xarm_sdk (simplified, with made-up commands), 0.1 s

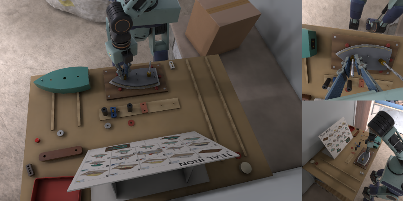R 322 -123 70, 0 0 -100, -38 93 0, 16. Base. Camera 795 -154 747, -43 16 -89, 20 98 7
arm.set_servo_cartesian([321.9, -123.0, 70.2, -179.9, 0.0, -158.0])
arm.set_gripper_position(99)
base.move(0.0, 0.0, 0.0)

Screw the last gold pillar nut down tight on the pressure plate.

arm.set_servo_cartesian([322.3, -122.1, 70.2, -179.9, 0.0, -163.0])
arm.set_gripper_position(52)
